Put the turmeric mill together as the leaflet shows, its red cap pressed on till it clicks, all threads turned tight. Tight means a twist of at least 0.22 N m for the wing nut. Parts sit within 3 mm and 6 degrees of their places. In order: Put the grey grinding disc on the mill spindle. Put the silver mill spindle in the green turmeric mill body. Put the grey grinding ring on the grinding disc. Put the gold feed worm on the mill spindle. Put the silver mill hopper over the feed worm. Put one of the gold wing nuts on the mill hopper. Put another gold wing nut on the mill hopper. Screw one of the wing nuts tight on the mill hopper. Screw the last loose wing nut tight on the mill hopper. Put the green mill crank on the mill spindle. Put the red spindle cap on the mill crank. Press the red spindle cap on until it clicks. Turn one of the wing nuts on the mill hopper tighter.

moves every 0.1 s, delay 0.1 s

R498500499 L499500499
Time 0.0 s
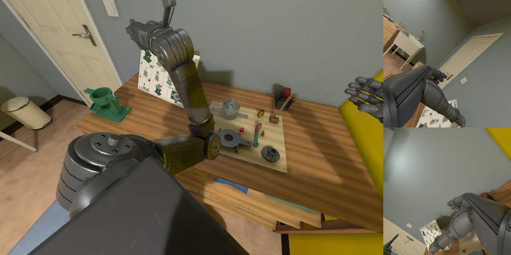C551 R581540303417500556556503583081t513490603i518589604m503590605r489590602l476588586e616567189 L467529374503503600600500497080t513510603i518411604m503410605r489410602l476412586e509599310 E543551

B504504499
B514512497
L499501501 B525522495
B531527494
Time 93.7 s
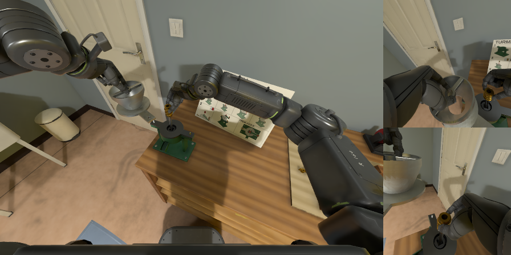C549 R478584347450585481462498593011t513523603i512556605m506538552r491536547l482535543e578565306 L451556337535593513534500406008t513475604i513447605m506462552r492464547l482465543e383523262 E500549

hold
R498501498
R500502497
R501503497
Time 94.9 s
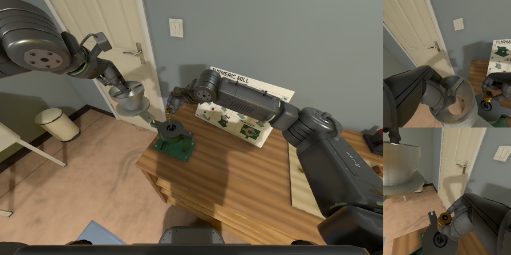C549 R478590347451585481462499593011t510523603i512556605m506538552r491536547l482535543e578568306 L451556337535593513534500406008t513475604i513447605m506462552r492464547l482465543e383523262 E500549

R500537499
R500527498
R500515498
hold
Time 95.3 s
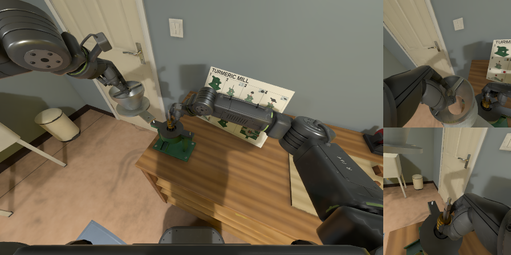C549 R478604347452585480461500592011t511523603i512556605m506538552r491536547l482535543e578574304 L451556337535593513534500406008t513475604i513447605m506462552r492464547l482465543e383523262 E500549

R500501499
hold
hold
Rt503521493i504477492
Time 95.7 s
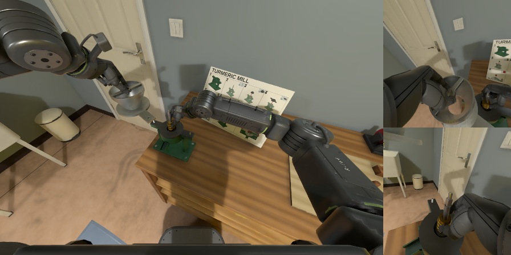C549 R478605347452585480462500592011t511523603i512556605m506538552r491536547l482535543e578575304 L451556337535593513534500406008t513475604i513447605m506462552r492464547l482465543e383524262 E500549

Rt499500500i500499500
Rt500499500i500501500
Rt500499500i500502500
Rt500499500i500501500
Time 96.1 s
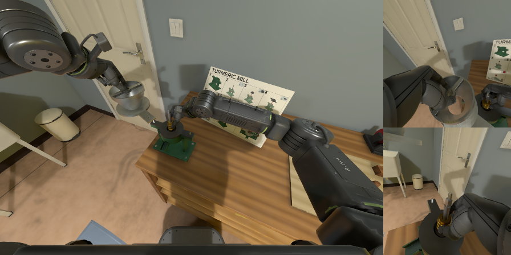C549 R478605348452585480462500592014t511521604i512558605m506538552r491536547l482535543e577575304 L451556337535593513534500406008t513475604i513447605m506462552r492464547l482465543e383524262 E500549

Rt500498500i500502500
Rt501490500i500508500m500499504r500498502l500500502
Ri500509500m500498506r500499503l500499502
Rt501493500i500506500m500499507r500498506l500498505
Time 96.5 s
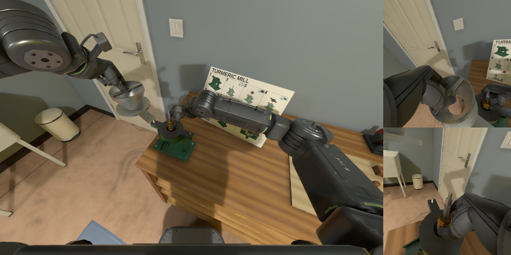C549 R478605348452585480462500592019t511518604i512561605m506538553r491536547l482535543e578575304 L451556337535593513534500406008t513475604i513447605m506462552r492464547l482465543e383524262 E500549

Ri500501500m500500506r500500504l500499503
Rr500500502
Rt501500501m500500503r500500502l501500501
Rl501500501
